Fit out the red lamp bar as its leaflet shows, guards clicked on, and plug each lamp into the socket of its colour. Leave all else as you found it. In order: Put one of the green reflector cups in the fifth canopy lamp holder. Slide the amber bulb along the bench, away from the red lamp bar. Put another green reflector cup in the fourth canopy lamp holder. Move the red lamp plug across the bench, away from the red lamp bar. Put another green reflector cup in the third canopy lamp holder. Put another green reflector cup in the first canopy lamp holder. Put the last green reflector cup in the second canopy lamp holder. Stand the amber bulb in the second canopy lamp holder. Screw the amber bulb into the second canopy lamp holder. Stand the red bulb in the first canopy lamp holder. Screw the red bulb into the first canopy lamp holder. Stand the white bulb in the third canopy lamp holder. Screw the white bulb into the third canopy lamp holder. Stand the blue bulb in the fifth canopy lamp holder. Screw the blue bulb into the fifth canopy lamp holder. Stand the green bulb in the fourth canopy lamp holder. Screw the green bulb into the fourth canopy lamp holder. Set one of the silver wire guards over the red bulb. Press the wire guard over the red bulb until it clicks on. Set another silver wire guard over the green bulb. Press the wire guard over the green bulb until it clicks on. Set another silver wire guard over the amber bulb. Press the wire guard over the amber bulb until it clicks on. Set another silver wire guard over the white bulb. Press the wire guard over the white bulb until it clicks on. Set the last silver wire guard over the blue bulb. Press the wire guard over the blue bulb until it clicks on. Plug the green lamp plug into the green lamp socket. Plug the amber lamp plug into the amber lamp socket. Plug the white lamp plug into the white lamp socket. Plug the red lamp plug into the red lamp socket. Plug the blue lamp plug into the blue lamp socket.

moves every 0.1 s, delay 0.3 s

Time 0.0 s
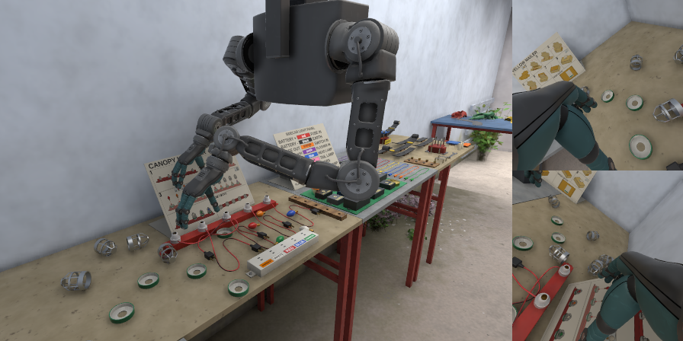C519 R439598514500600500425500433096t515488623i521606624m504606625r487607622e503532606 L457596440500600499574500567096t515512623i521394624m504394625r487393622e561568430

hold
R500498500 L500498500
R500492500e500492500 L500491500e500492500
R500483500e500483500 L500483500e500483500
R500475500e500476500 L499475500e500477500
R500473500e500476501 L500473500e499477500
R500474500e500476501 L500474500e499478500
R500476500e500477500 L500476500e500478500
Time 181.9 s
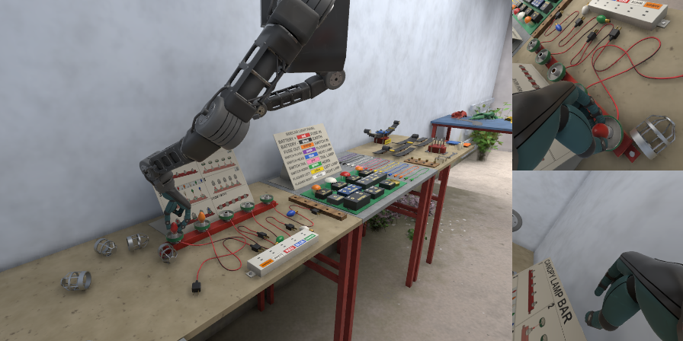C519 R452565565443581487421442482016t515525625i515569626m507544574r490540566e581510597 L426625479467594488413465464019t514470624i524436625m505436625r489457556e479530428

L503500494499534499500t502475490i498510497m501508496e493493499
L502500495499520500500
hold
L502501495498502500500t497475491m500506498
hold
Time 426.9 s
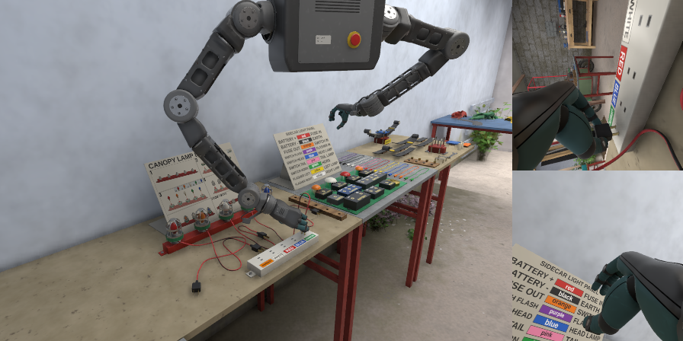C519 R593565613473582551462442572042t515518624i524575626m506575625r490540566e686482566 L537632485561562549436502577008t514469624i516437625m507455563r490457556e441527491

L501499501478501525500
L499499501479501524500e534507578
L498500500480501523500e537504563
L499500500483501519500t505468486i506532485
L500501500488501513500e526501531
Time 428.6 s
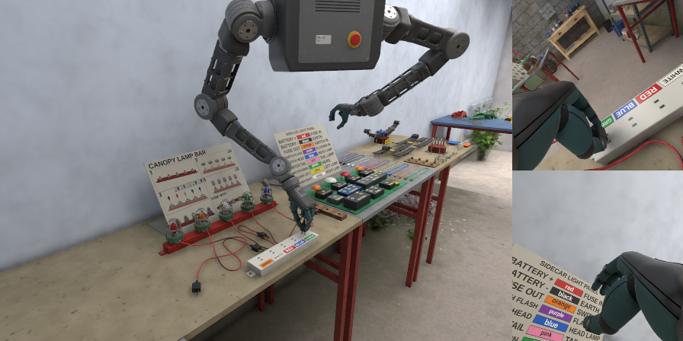C519 R594565613473582551462442572042t515518624i524575626m506575625r490540566e686482566 L537632486507600501434504575008t513469623i515437625m507455562r490457555e456532541

hold
hold
hold
hold
hold
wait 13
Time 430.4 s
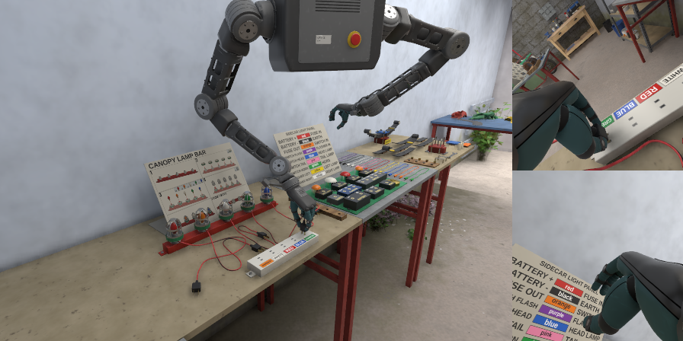C519 R594565613473582551462442572042t515518624i524575626m506575625r490540566e686482566 L538632486507600501434504575008t513469624i515437625m507455562r490457555e457532541

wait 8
L498500497501501499500t507460480i508539479
L497501497503501498500t508459479i509541477e489501486
L497502497503500498500t508458478
L497504497501500499500e493502488
L499506498t507460480i509541478e499503493
L498509498t506461481i508540479e501503494
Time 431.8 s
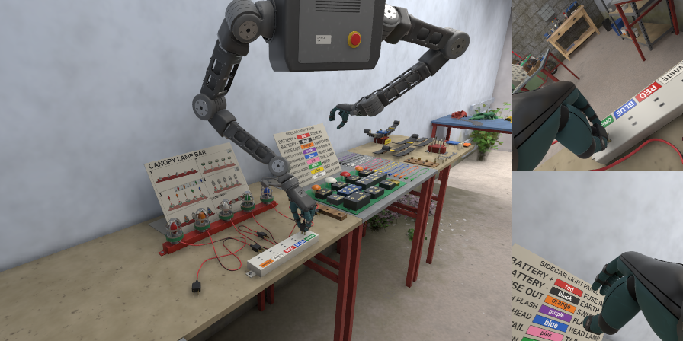C519 R594565613473582551462442572042t515518624i524575626m506575625r490540566e686482566 L537632486509600503434503575008t513468624i515436625m507455562r490457555e455532539

L498511498t507462481i508538480e503504495
L498511498t507464483i508537482e503504495
L499511499t506465484i507536483e503504495
L499512498t506466485i507535484e504504495
Lt506467485i507534484
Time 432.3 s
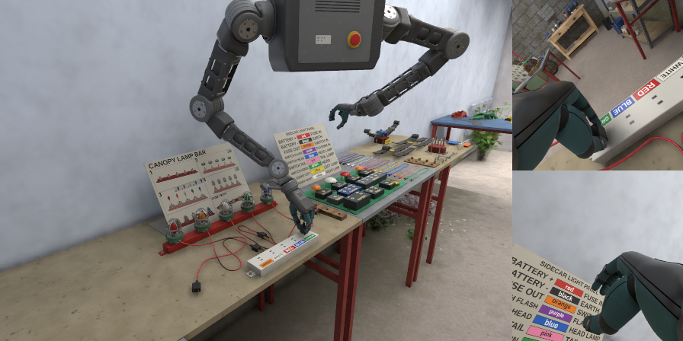C519 R593565613473582551462442572042t515518624i524575626m506575625r490540566e686482566 L537634486510599504434504575008t513468624i515436625m507455562r490457555e454533535

L498511499t506467486
Lt506468487i506532486
Lt506469487
hold
hold
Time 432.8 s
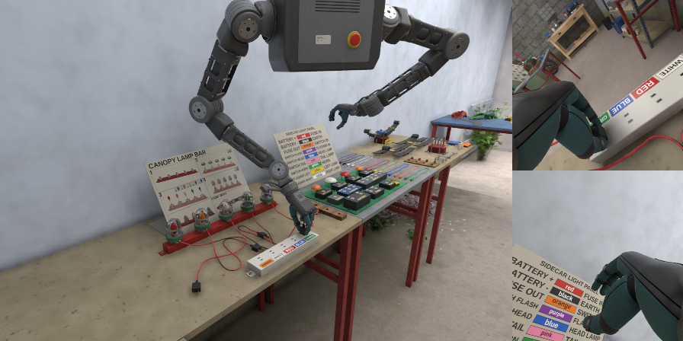C519 R593565613473582551462442572042t515518624i524575626m506575625r490540566e686482566 L537635486510599504434504575008t513469624i515437625m507455562r490457555e453534533

hold
Lt505472489i505528488m500500502r500501501
Lt503488496i502513495m500501505r500502504
Lt502507500i500494500m499501510r500504507
Lt502513501i499487500m499501507r500503507
Lt503515501i500486501m499500506r500501506
Lt501510501r500499504
Lt500503500i500497500m500500505r500499503
Lm500499506
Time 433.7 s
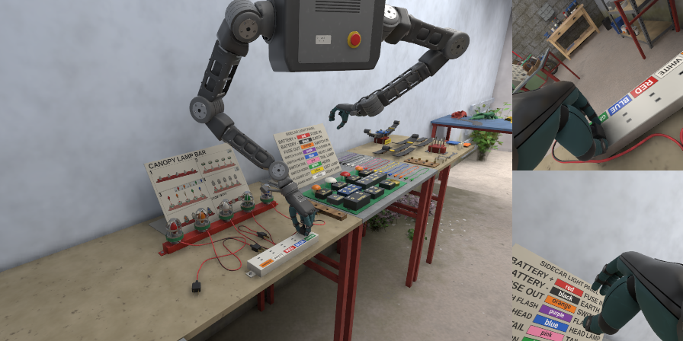C519 R593565613473582551462442572042t515518624i524575626m506575625r490540566e686482566 L537636486510599504434504575015t514474624i515432625m506457568r490460562e454534533

L500502499i500501500m500499507
L500500499m500499508e497501494
L500496499m500499509e492500489
L501491498m500498510e488498485
L502485498m500496509e485497482
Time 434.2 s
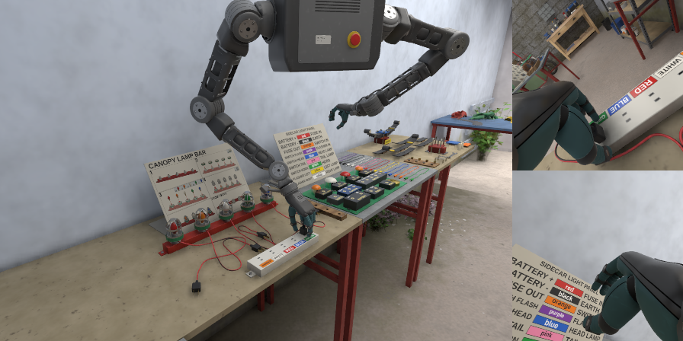C519 R593565613473582551462442572042t515518624i524575626m506575625r490540566e686482566 L537636486509599503434504575028t515483624i515423625m506458570r490460566e454534533

L503479498e483495480
L501475500500499500500m500498504e480493479
L499472501500498500500m500500498e480491480
L496472500499494501500m500501496
L492472499498489502500
